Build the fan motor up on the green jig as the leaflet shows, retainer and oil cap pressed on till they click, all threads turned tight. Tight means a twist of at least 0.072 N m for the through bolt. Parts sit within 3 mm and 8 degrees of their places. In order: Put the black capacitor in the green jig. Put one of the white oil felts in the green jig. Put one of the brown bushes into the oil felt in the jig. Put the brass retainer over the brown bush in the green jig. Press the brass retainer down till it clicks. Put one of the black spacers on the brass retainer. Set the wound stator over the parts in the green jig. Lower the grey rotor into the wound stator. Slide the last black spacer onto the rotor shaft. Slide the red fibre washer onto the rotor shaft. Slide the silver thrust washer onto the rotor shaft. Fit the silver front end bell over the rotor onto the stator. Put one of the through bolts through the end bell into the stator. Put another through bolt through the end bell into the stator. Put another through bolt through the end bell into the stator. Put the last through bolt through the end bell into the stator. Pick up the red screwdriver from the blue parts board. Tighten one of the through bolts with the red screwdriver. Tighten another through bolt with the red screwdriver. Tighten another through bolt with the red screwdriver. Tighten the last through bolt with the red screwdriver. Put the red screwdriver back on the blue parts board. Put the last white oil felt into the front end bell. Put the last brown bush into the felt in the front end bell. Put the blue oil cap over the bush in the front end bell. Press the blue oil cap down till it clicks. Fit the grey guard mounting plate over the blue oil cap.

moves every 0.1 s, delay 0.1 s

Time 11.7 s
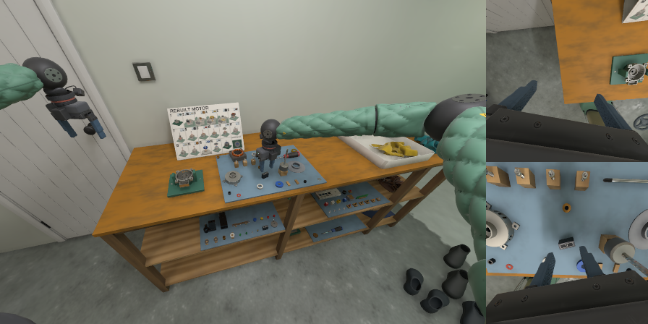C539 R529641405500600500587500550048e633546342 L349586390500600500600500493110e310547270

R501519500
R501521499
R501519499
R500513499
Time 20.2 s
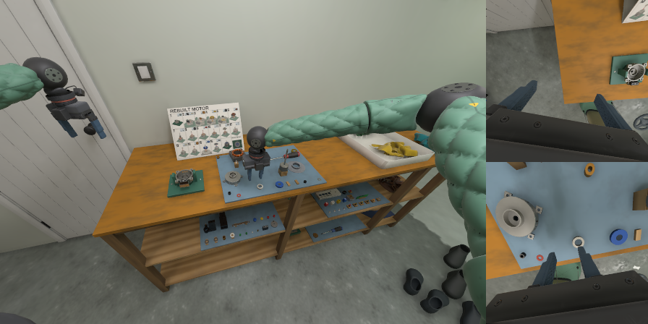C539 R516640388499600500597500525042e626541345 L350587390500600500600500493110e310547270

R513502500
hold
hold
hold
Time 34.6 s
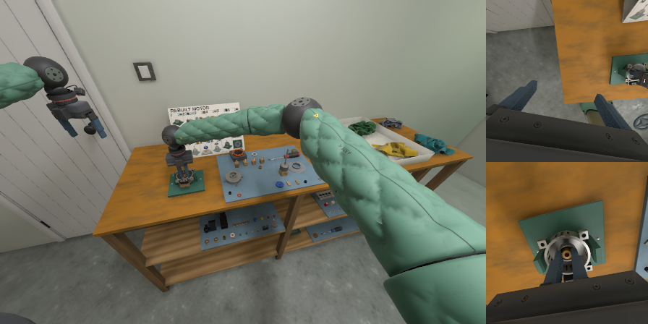C539 R429645396501600496597500525017e545554362 L351586390500600500600500493110e311546271

hold
hold
hold
R501499498500500500510
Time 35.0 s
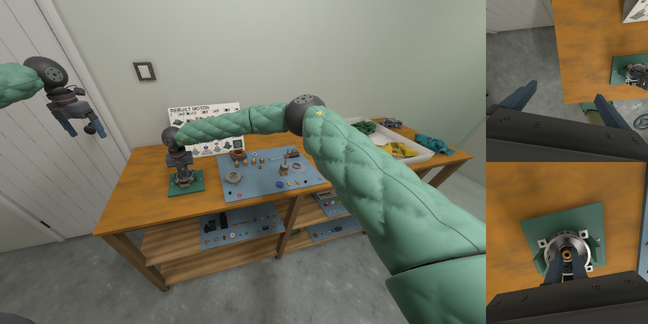C539 R429645396500600500597500525017e547552362 L351586390500600500600500493110e311546270

R501499498500500500507
hold
hold
hold
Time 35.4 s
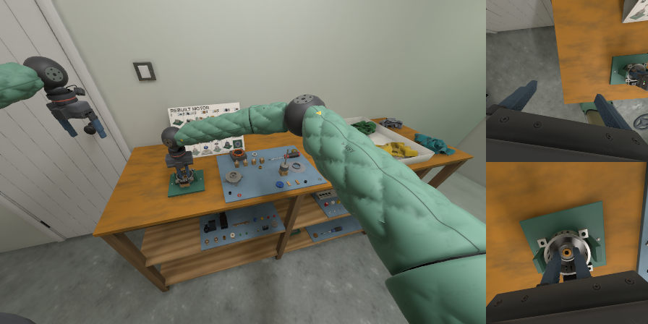C539 R429645396500600500597500525024e547552362 L351586390500600500600500493110e311546270

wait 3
R501490499e491498499
R502480500e493493499
R505463501
R513455503500501500500
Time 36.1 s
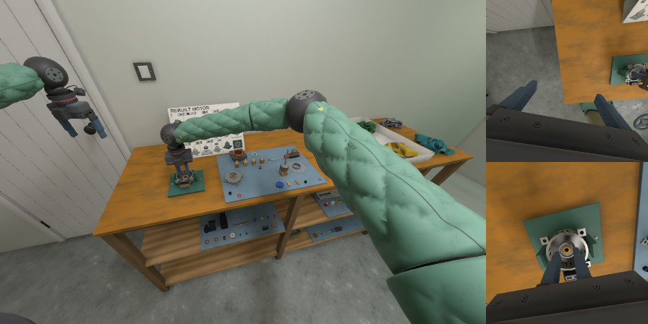C539 R429640396500600500597500525024e547549362 L351587390500600500600500493110e311546270

R531462512500502500500
R550481521500503500527
R560496526500503500500
R562502526500503500500
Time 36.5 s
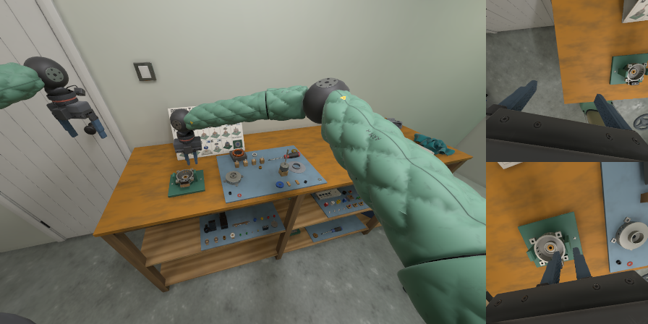C539 R444628402500600500598500522026e559542362 L351587390500600500600500493110e312546271

R560504525499503500500e536505499
R559504525500503500500
R560503525500503500500
R560504525500503499500
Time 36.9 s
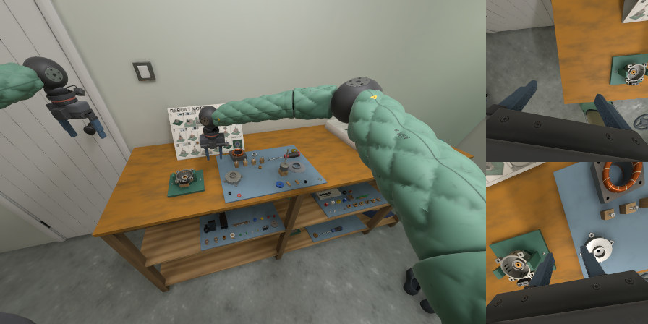C539 R468630413499600500598501518051e578541361 L350587390500600500600500493110e311546270

R561504525500503499500
R561505526500503500500
R560505526500503500500e528510494
R561504526500503500500e525507494
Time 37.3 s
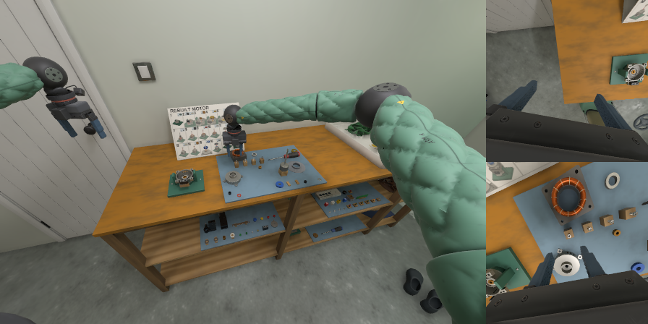C539 R493633424500600500599500513051e595544358 L350586390500600500600500493110e311546270

R559503525
R560503525501503500500
R562504526
R561504525500503500500
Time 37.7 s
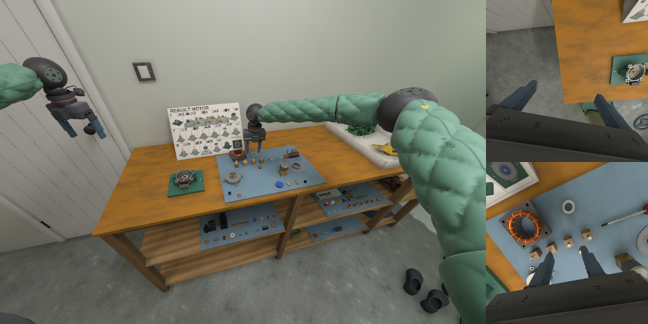C539 R517635435499600500600501509051e609546354 L350587390500600500600500493110e310547270

R561505525500503499500
R560505525500503499500e509510497
R560504526500503500500
R561503526501503500500
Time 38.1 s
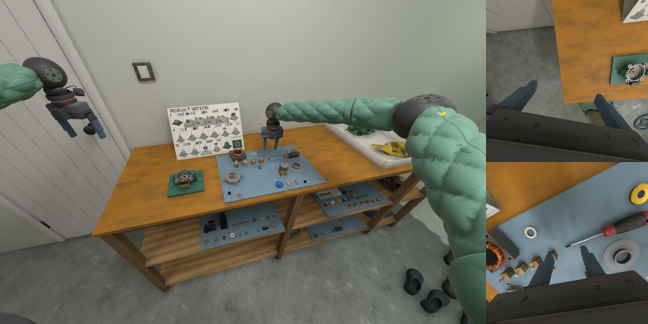C539 R542637446500600499600500506051e618549350 L350586390500600500600500493110e310546270

R561504525501503500500
R562504525501503500500
R559505524500503500500
R555504523500503499500e491513505
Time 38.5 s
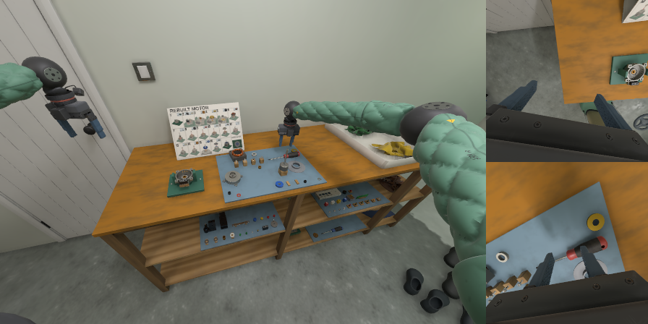C539 R566639457499600500600501501051e624553347 L350586390500600500600500493110e310547270

R541502517
R527500511501501500500
R514500504
hold
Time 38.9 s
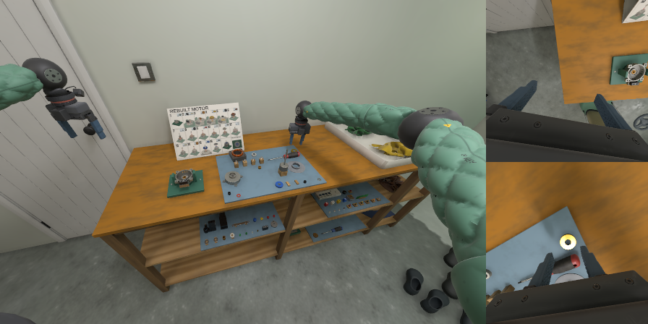C539 R582641464499600500600501499051e625556347 L349587390500600500600500493110e310547269

hold
hold
R500506499
R500515500
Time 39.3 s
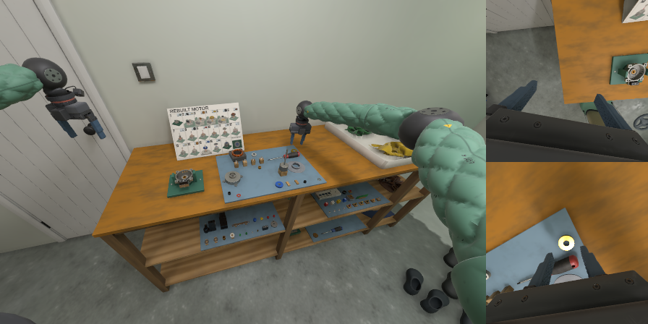C539 R582641464500600500600500499051e625556347 L349587390500600500600500493110e310547270

R500525499
R500528499
R500525499
R501515499
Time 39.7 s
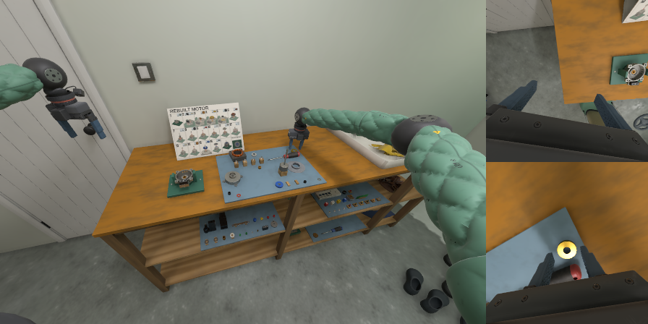C539 R582652465500600500600500499051e623561348 L349587390500600500600500493110e310547270

R501506498
hold
hold
hold
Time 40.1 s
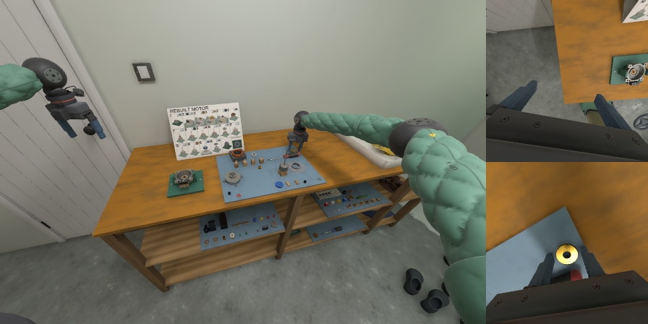C539 R582655464500600500600500499051e623564348 L349587390500600500600500493110e310547270

R501499499500500500479
hold
hold
hold
R501497498
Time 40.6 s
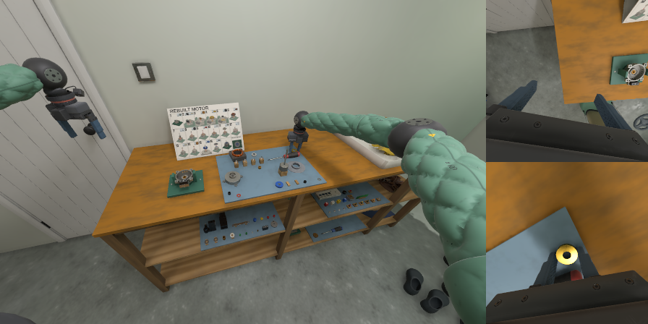C539 R582655464500600500600500499039e623564348 L349587390500600500600500493110e310547270

R500489498
R496481497
R480474490
R464473482499500500500
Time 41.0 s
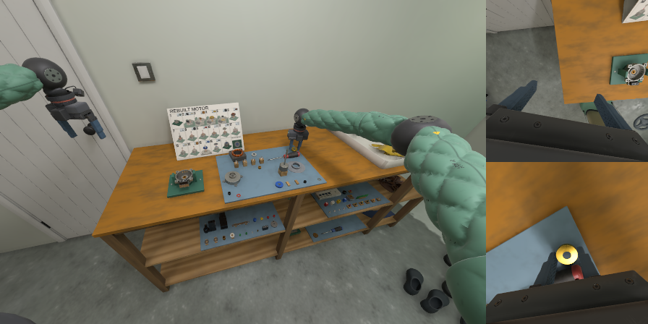C539 R580651464500600500600500499039e623562348 L349587390500600500600500493110e310547269

R450476477e485487508
R445484475498500500500e481489508
R442488473
R443489473498500500500
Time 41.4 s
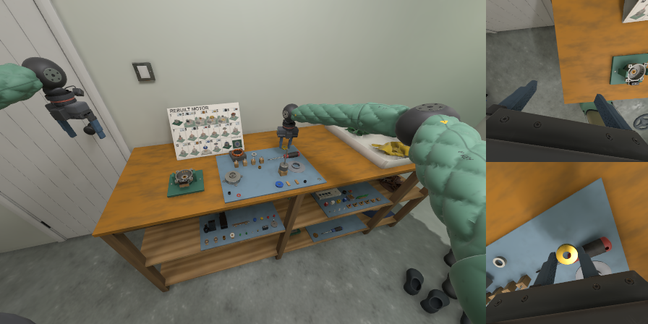C539 R560642455500600499600500499039e622554348 L349586390500600500600500493110e310547270

R443489473
R442489473498500501500
R443489473e471495512
R443489473
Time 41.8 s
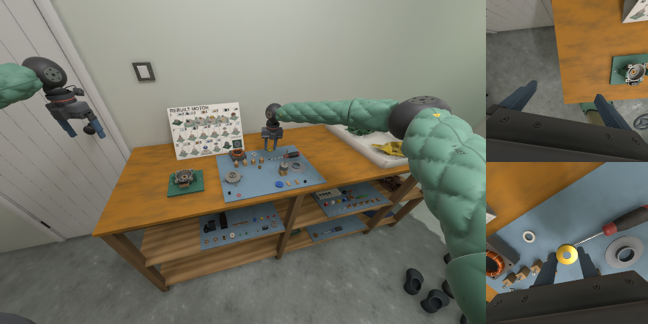C539 R536638444500600497600500499039e617550351 L350586390500600500600500493110e310547270

R442489472499500500500
R442489472
R442489473498500500500
R444489474
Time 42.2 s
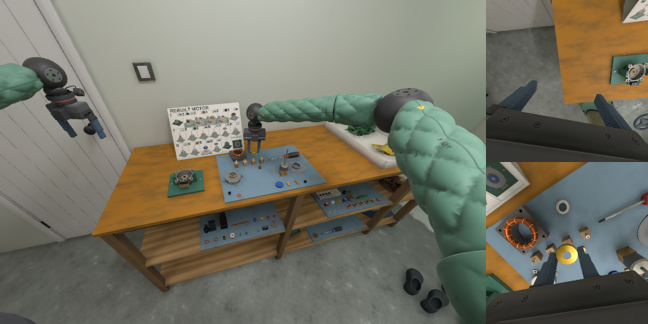C539 R512635433500600496600500499039e607546355 L350587390500600500600500493110e310547270

R442489472e458498512
R443488473499500501500e457497511
R443488473
R442488473499500501500
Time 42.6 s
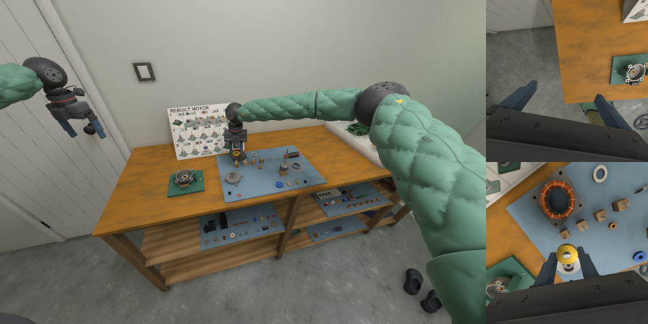C539 R488631423500600494600500499039e594543358 L350587390500600500600500493110e311547270

R444490473499500500500
R443489473498500500500
R444489473e449500505
R443489473499500501500
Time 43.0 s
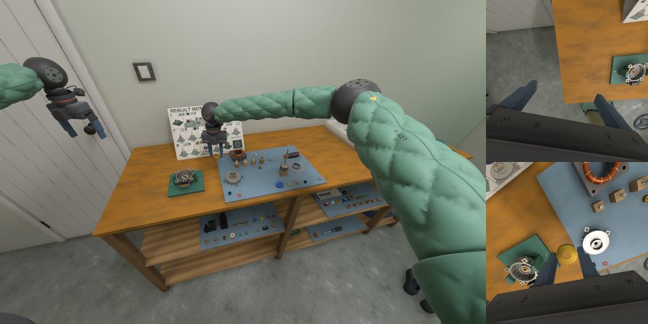C539 R464627412500600492600500499039e578542361 L350587390500600500600500493110e311547270

R443489473
R444491473499500500500
R446501474499500500500
R451514477
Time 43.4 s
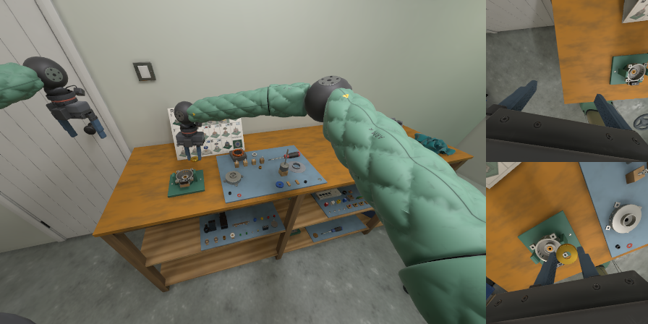C539 R440624401500600490600499499039e559541362 L350587390500600500600500493110e311546270

R469531485e462525499
R486541493500500501500e474529500
R499538498
R502526498
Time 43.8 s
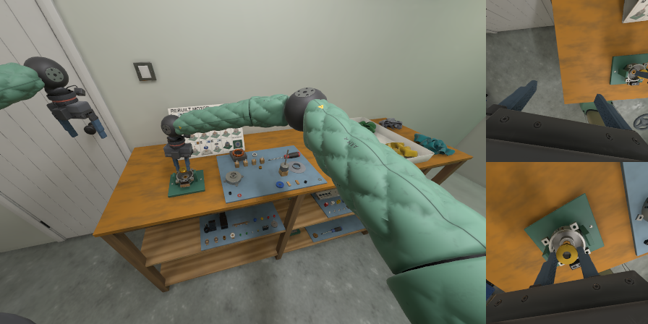C539 R429638396500599489600500499039e547548362 L351587390500600500600500493110e312546271

R502511499
hold
R500498499
hold
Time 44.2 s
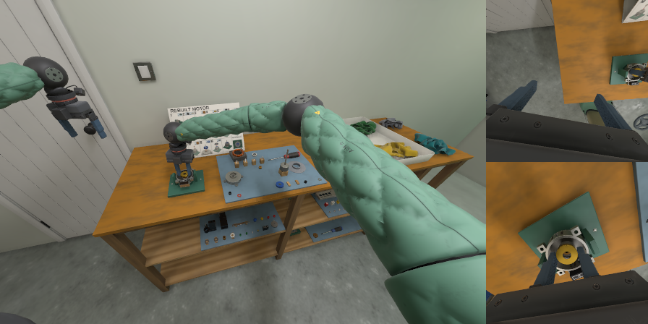C539 R429642396500599490600500499039e546552362 L351587390500600500600500493110e311546270

R501499499
R502500499
R502502499
R502503499
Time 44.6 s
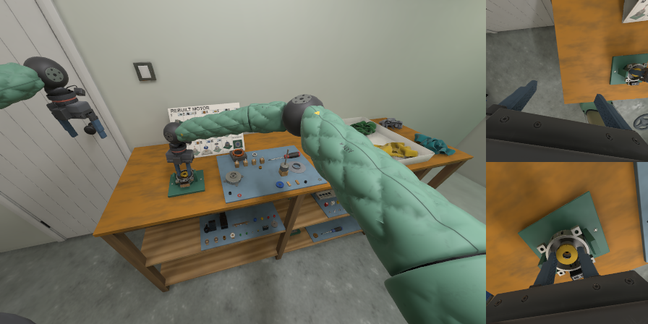C539 R429643396500599490600500499039e546552362 L351587390500600500600500493110e311546270

R501502499
R501501498
R501501497
R501500496
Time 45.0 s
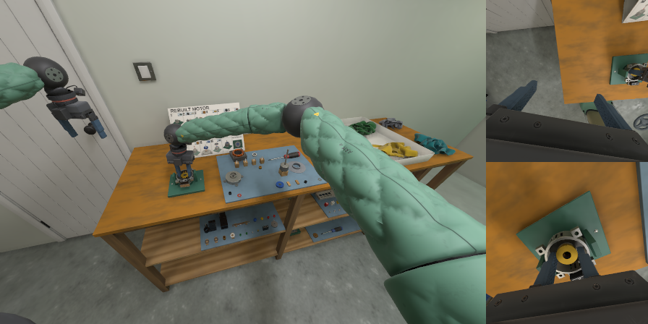C539 R429645396500599490600500499039e545553362 L351587390500600500600500493110e311546270

hold
R501499498503500500500
R501499498506500500500
R501499498507500500500
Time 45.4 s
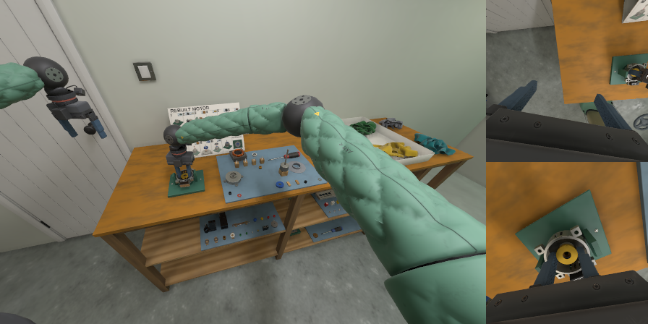C539 R429645395500600492600500499039e546553362 L351587390500600500600500493110e311546270

R501498499506500500500
R501498499504500500500
hold
hold
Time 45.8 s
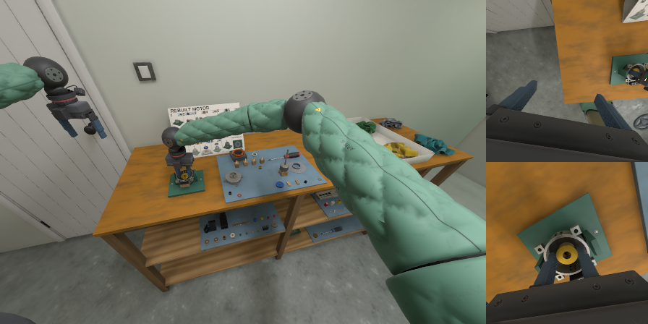C539 R429645396500600500600500499039e546549362 L351587390500600500600500493110e311546270

R501500499
R501501499500500500510
R501500499500500500504
hold
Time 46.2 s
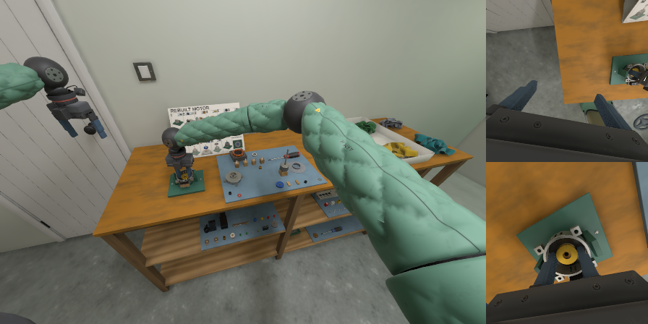C539 R429646396500600500600500499042e546550362 L351587390500600500600500493110e311546270

hold
hold
R501496499
R501493499
R501491499
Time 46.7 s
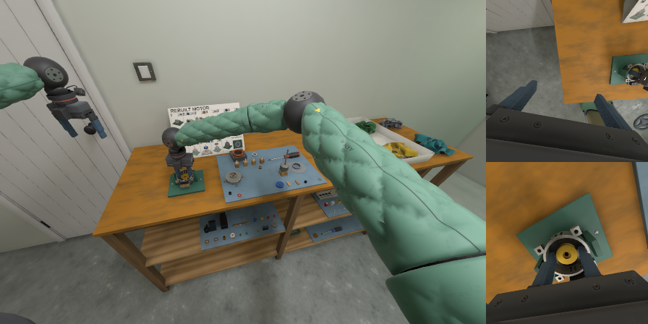C539 R429646396500600500600500499043e546550362 L351587390500600500600500493110e311546270

R500491499
hold
hold
hold
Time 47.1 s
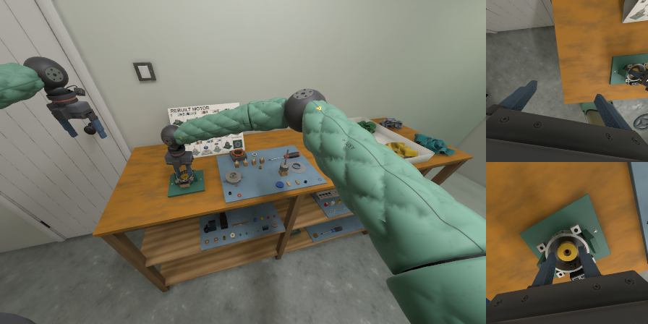C539 R429643396500600500600500499043e546548361 L351587390500600500600500493110e311546270

R501498499500500500477
hold
hold
hold
hold
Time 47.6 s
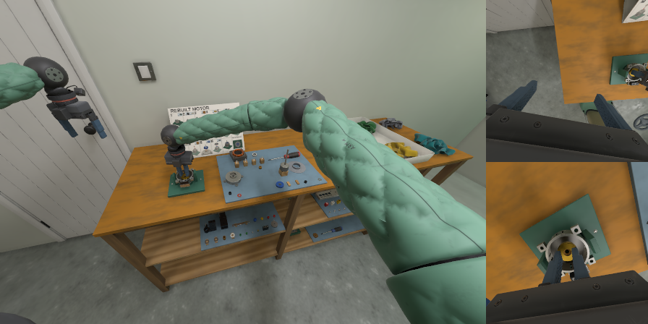C539 R429643396500600500600500499020e546548361 L351587390500600500600500493110e311546270

hold
R501500499
R501503499
R501506499
R501506499
R502507498
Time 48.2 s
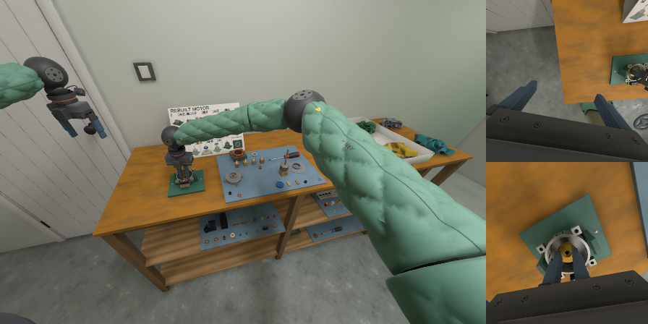C539 R429644396500600499600500499020e546549362 L351587390500600500600500493110e311546270

R502509498
hold
R501506498
R501501499
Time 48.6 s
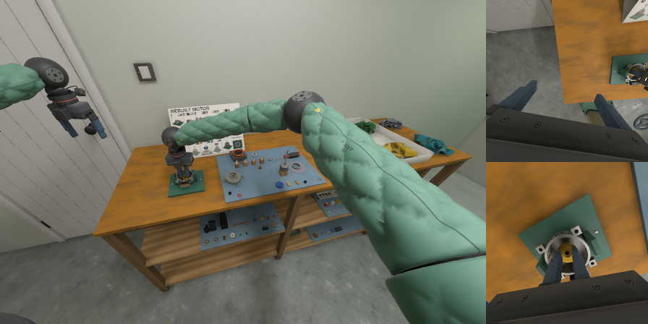C539 R429645397500600500600500499020e545550362 L350587391500600500600500493110e311546271

R501497498500500500500
R501495498
R501494498
hold
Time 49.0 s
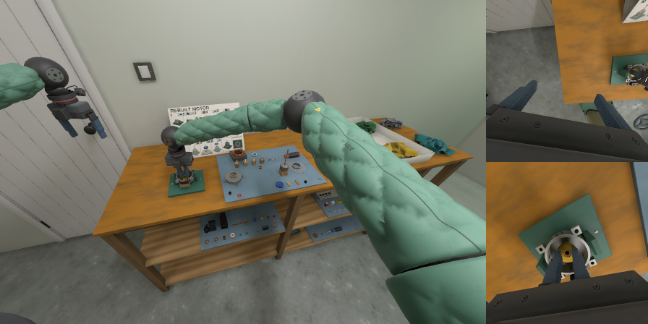C539 R429644396500600500600500499020e546549361 L351587390500600500600500493110e311546270

hold
hold
R501491500
R503483499
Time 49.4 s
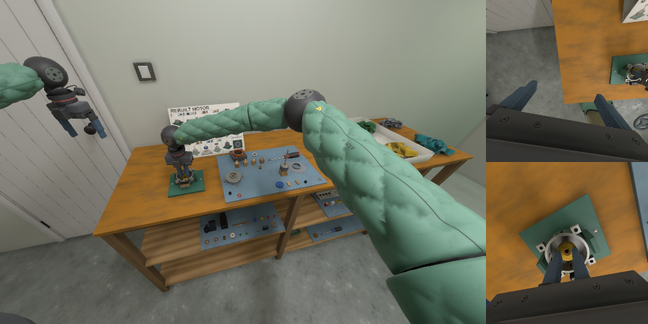C539 R429643396500600500600500499020e546549362 L351586390500600500600500493110e311546270

R515473495
R529471489500500500506e523482500
R544480485
R553494482
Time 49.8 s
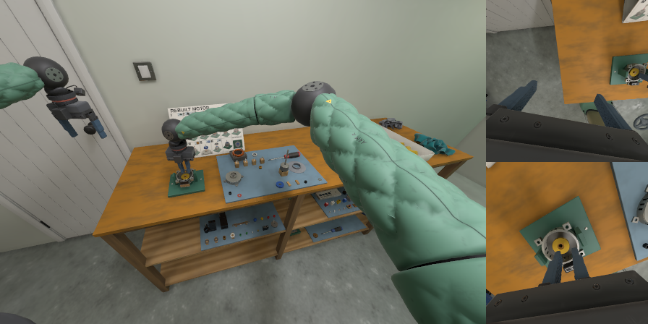C539 R435635394500600500600500499020e553542361 L351587390500600500600500493110e312546270

R557506481
R558509481
R557511480e545500496
R556511480
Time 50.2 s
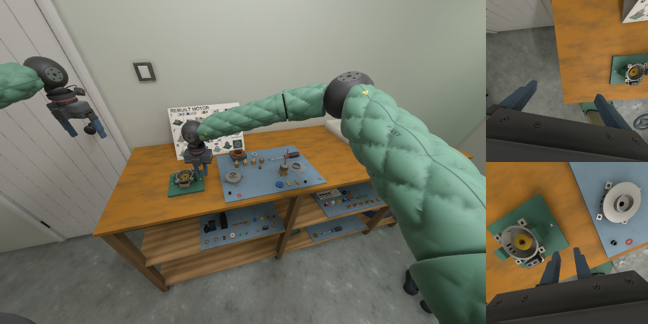C539 R456635387500600500600500499026e574538361 L350586390500600500600500493110e311546271

R553510481
R551509483
R539506486
R526503491e517501496
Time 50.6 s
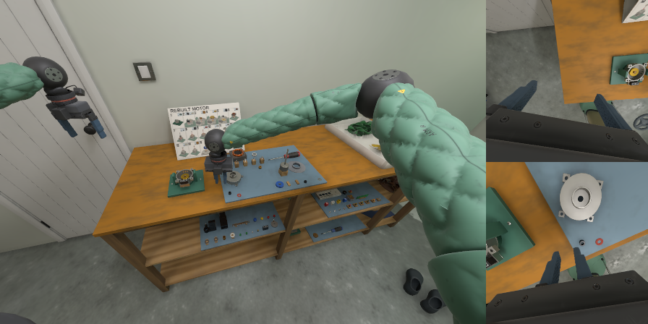C539 R478640380500600500600500499026e594537357 L350586390500600500600500493110e311546270

R512501495e502503500
Re498502501
hold
hold
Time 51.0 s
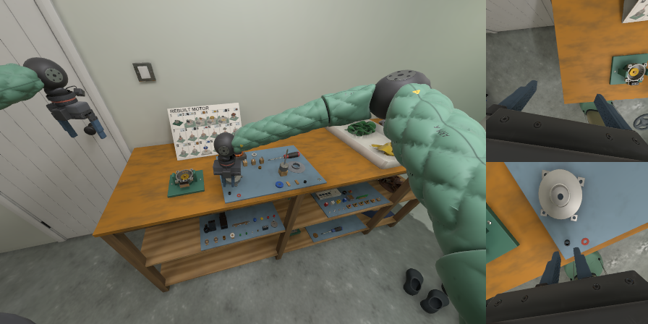C539 R484641378500600500600500499026e599536356 L350587390500600500600500493110e310547270

R501505499
R502513499
R502523499
R501527500
